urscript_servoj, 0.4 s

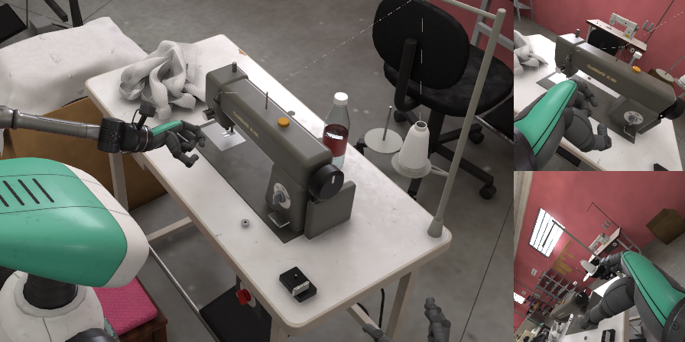R joints 17 32 19 108 -80 54 -144, 543 -265 312, 20 98 1, 98 -20 8, 96, tips 15 -12 123, 21 106 124, 4 106 125, -13 107 122, -28 104 102. L joints 38 103 -46 121 -148 17 -45, 538 363 204, 54 -62 -57, -74 -67 3, 20, tips 16 -22 106, 17 -70 107, 6 -44 73, -10 -40 66, -21 -39 60. Torso joints 211. Camera -93 -698 1315, 43 58 -69, 82 -57 4
servoj([0.2978, 0.5665, 0.3287, 1.8799, -1.3886, 0.9358, -2.5172]) # right
rq_move(0) # right
set_thumb([0.015, -0.012, 0.123]) # right
set_index([0.021, 0.106, 0.124]) # right
set_middle([0.004, 0.106, 0.125]) # right
set_ring([-0.013, 0.107, 0.122]) # right
set_little([-0.028, 0.104, 0.102]) # right
servoj([0.6600, 1.8018, -0.7987, 2.1089, -2.5848, 0.2920, -0.7796]) # left
rq_move(201) # left
set_thumb([0.016, -0.022, 0.106]) # left
set_index([0.017, -0.070, 0.107]) # left
set_middle([0.006, -0.044, 0.073]) # left
set_ring([-0.010, -0.040, 0.066]) # left
set_little([-0.021, -0.039, 0.060]) # left
set_torso([0.211])

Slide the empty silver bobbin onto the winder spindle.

servoj([0.2990, 0.5666, 0.3286, 1.8789, -1.3878, 0.9360, -2.5181]) # right
servoj([0.4963, 1.4360, -0.6558, 1.9051, -2.3683, 0.4075, -1.4270]) # left
rq_move(202) # left
set_thumb([0.017, -0.023, 0.106]) # left
set_index([0.017, -0.071, 0.107]) # left
set_middle([0.006, -0.044, 0.074]) # left
set_ring([-0.011, -0.040, 0.066]) # left
